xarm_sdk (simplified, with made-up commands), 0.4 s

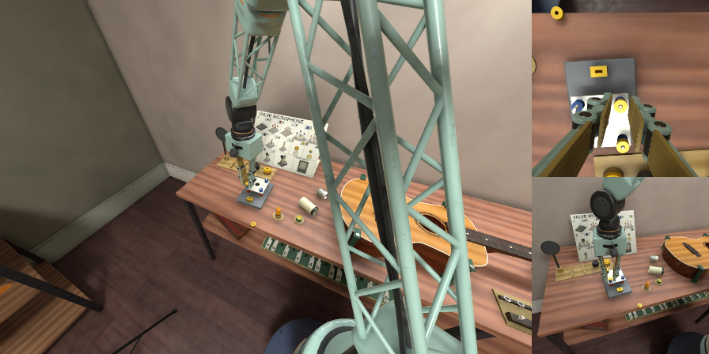R 667 240 89, 0 0 -100, 62 78 0, 27. Base. Head -5 42. Camera 63 203 653, 74 -6 -67, -8 -100 0
arm.set_servo_cartesian([666.9, 240.1, 88.7, 179.8, 0.0, 141.5])
arm.set_gripper_position(130)
base.move(0.0, 0.0, 0.0)
head.move(-4.6, 42.0)

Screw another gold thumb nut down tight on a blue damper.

arm.set_servo_cartesian([666.9, 240.2, 85.7, 179.9, 0.0, 141.2])
arm.set_gripper_position(1)
base.move(-0.2, 0.1, 0.0)
